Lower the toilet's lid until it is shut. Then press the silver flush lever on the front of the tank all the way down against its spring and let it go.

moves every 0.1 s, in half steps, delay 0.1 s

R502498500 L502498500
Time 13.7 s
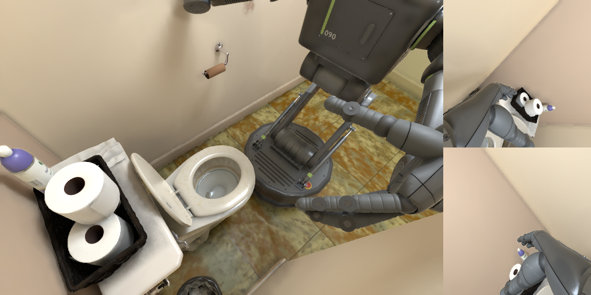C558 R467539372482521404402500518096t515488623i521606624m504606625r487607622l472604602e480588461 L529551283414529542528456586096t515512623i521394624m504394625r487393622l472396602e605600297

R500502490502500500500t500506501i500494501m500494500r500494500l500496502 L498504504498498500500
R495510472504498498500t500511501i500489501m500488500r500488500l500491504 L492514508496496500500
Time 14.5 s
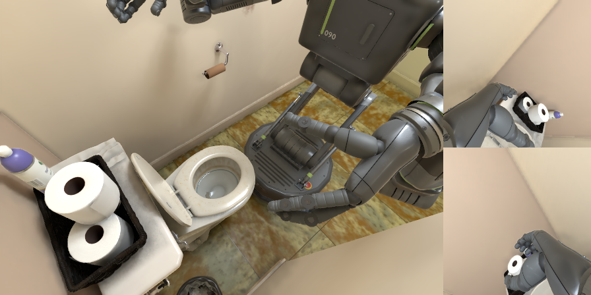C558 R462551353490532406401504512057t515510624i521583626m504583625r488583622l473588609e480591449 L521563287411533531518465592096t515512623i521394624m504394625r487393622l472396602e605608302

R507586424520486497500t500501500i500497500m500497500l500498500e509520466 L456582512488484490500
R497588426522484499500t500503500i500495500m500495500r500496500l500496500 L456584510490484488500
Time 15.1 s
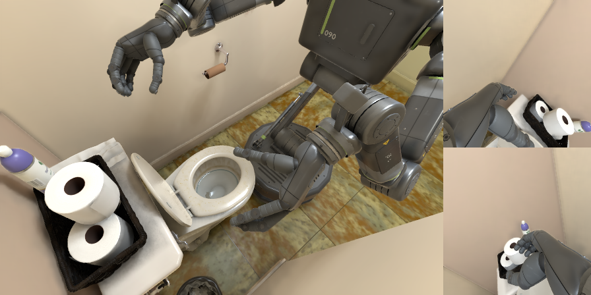C558 R460577332505551414400503496041t516521624i521576625m504579625r488578622l472580609e482597440 L508589288412546514501474596096t515512623i521394624m504394625r487393622l472396602e605618310

R469604465525478513500t499495500i500501500m500499500e504508500 L464586497493490480500e489510514
R465606477525478517500t500497500i500501500 L464586493493490480500e485506515
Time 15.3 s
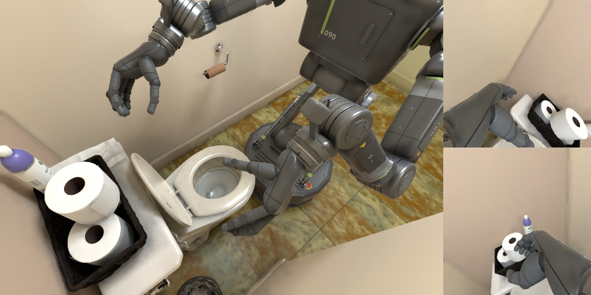C558 R458588328510558419401501489041t515520624i521576625m504577625r488578622l472580609e483598439 L505597288415551509496476597096t515512623i521394624m504394625r487393622l472396602e604620312

R462608491523480519500 L464586491493492478500e481506517
R458608500523480519500 L464586491493492478500e478498511
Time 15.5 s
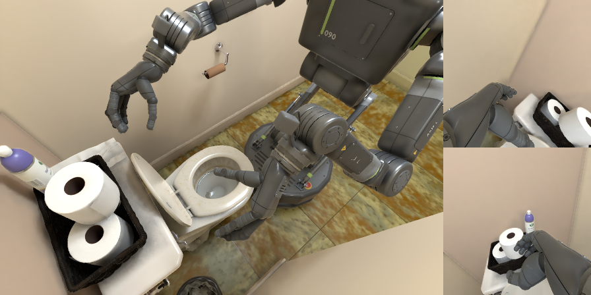C558 R454598326512565425402496481044t515517624i521577625m504577625r488578622l472580609e483599439 L501606287418557506492478597096t515512623i521394624m504394625r487393622l472396602e603620313

R458608508523480519500 L465586487495494476500e482484495
R458606514521482521500 L467586485495494476500e478480495
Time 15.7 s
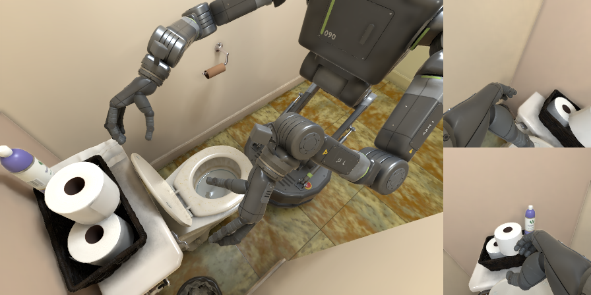C558 R450609326512571431404492474045t515517624i521577625m504577625r488578622l472580609e483600440 L498615286423563503488481598096t515512623i521394624m504394625r487393622l472396602e600620314

R461606518519484521500 L469586481495494474500e470482503
R461606522519486523500 L467586483495496474500
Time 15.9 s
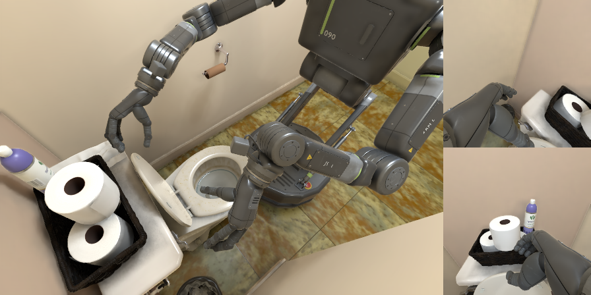C558 R447617327512576436405489469045t515517624i521577625m504577625r488578622l472580609e484601441 L495621284427568501486483598096t515512623i521394624m504394625r487393622l472396602e599618313

R463606523517486521500 L469580481495496474500
R467604521517488519500 L471574481495498476500
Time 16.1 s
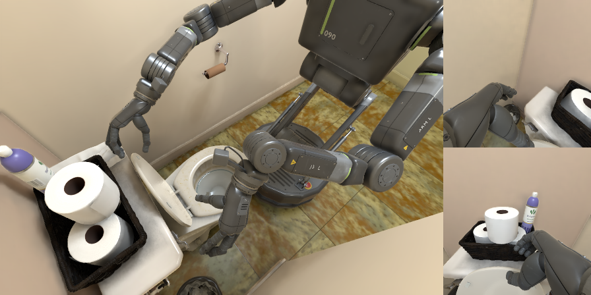C558 R442631330508581442409483462045t515517624i521577625m504577625r488578622l472580609e484603442 L491632282434575498482487598096t515512623i521394624m504394625r487393622l472396602e595617315

R479596515513490516500 L477564483497498480500
R490584506508494512500 L481554483497498482500
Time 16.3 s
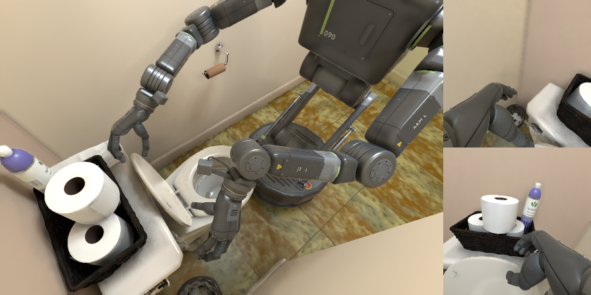C558 R439641332506585447412480458045t515517624i521577625m504577625r488578622l472580609e485604443 L489640280441580496481490598096t515512623i521394624m504394625r487393622l472396602e591616317

R500566500504496508500 L485542485498498488500
R506548494 L490530488498500492500
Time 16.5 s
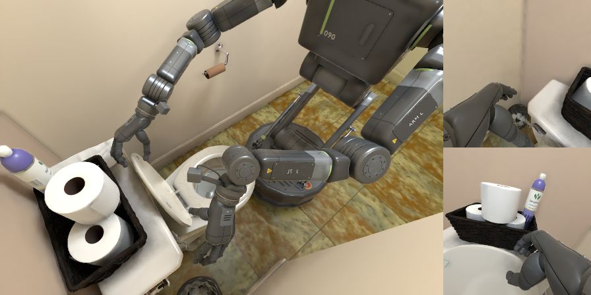C558 R438649333504586449413478455045t515517624i521577625m504577625r488578622l472580609e487607442 L487645279445584496479492598096t515512623i521394624m504394625r487393622l472396602e587614319

R506528494e506506488 L496518494
R508512496
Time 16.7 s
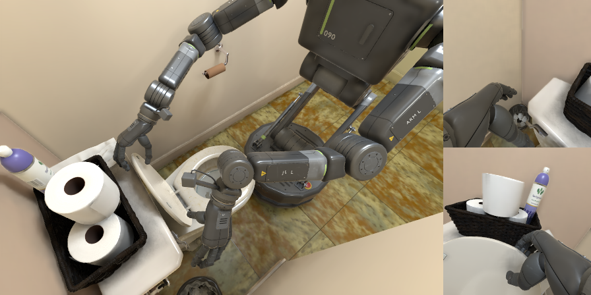C558 R438653332503586450414477455045t515517624i521577625m504577625r488578622l472580609e488609440 L486648278447585495479493598096t515512623i521394624m504394625r487393622l472396602e584613320

hold
L502498500
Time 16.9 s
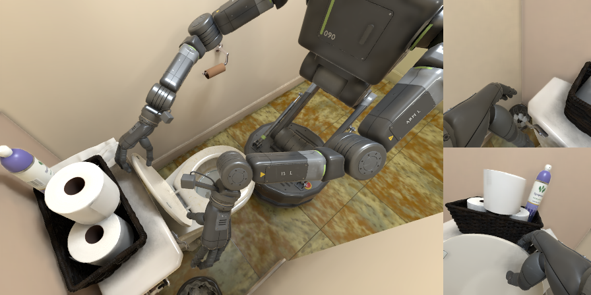C558 R438655332503586450414477455045t515517624i521577625m504577625r488578622l472580609e488609440 L486649277447585495480493598096t515512623i521394624m504394625r487393622l472396602e584612320

hold
L502498500
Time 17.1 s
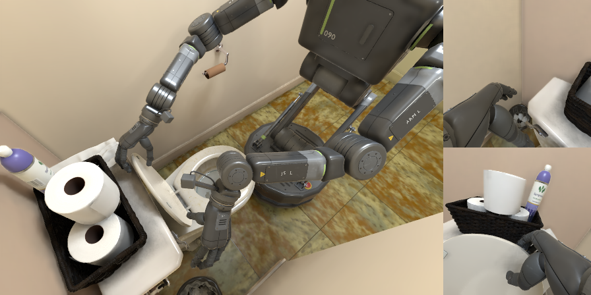C558 R438655332503586450414477455045t515517624i521577625m504577625r488578622l472580609e488609440 L486649277447585495480493598096t515512623i521394624m504394625r487393622l472396602e584612320

hold
R502496500
R504494500 L502496500
R504492500 L504494500
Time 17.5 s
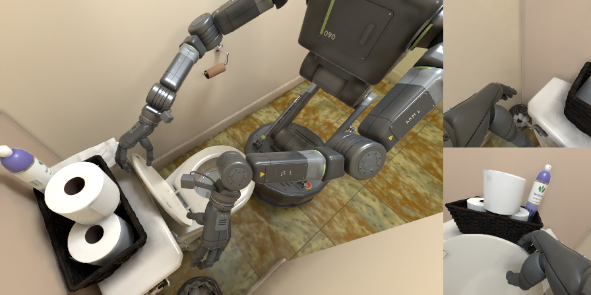C558 R438655332503586450414477455045t515517624i521577625m504577625r488578622l472580609e488609440 L486649277447585495480493598096t515512623i521394624m504394625r487393622l472396602e584612320

hold
hold
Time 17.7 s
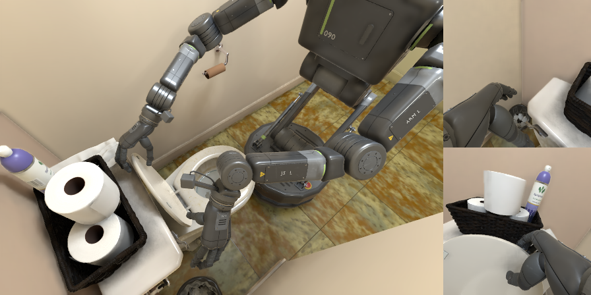C558 R439654332503586450414477455045t515517624i521577625m504577625r488578622l472580609e488609440 L486648277447585495480493598096t515512623i521394624m504394625r487393622l472396602e584612320

hold
R512494504496500502500
R524490509492500502500
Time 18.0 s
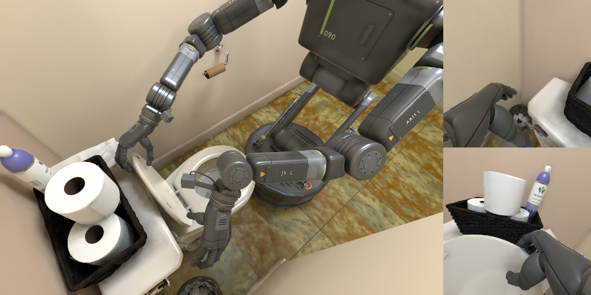C558 R439654332503586450414477455045t515517624i521577625m504577625r488578622l472580609e488609440 L486648277447585495479493598096t515512623i521394624m504394625r487393622l472396602e584612320

R539488523484498503500
R549488536478496503500
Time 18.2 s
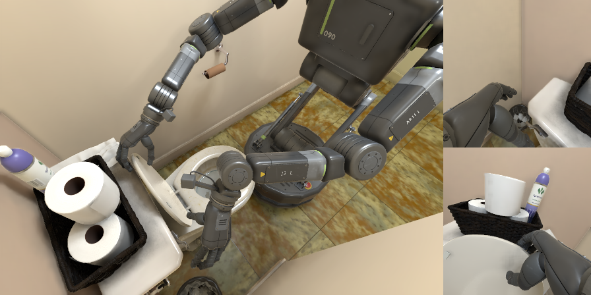C558 R440654332503585448414475455045t515517624i521577625m504577625r488578622l472580609e489610442 L486648277447585495479493598096t515512623i521394624m504394625r487393622l472396602e584612320

R564492554472494505500
R577494567468490509500
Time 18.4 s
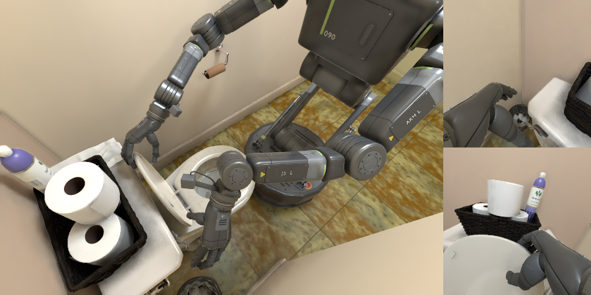C558 R444652335503582442415472456046t515517624i521578625m504577625r488578622l472580609e491613448 L486648277447585495479493598096t515512623i521394624m504394625r487393622l472396602e584612320

R589500577466486511500
R595508580464482511500
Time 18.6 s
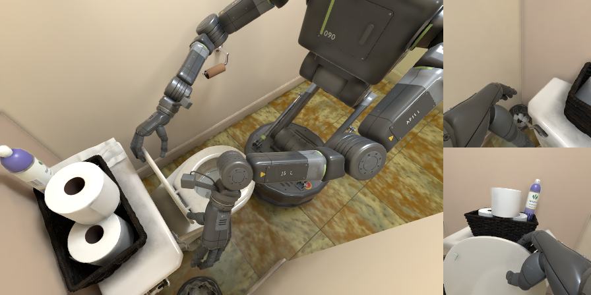C558 R451652341502576435417465457046t515517624i521578626m504577625r488578622l472580609e495618457 L486648277447585495480493598096t515512623i521394624m504394625r487393622l472396602e584612320

R595516580468480513500i500498500
R593526581471480515500i500499500
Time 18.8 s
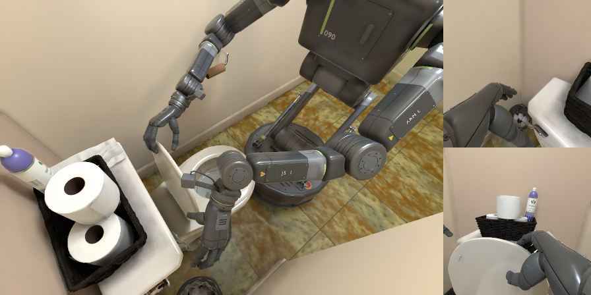C558 R460652348503568427421457457045t515517624i521578625m504577625r488578622l472580609e503624468 L486648277447585495480493598096t515512623i521394624m504394625r487393622l472396602e584612320

R591534579477478517500
R589544575481478519500
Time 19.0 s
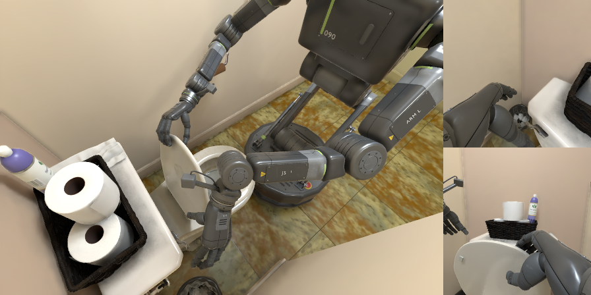C558 R468654355505561421426449457045t515517624i521577626m504577625r488578622l472580609e512629476 L486648277447585495480493598096t515512623i521394624m504394625r487393622l472396602e584612320

R585550573483478521500
R583558569487480521500t500504500
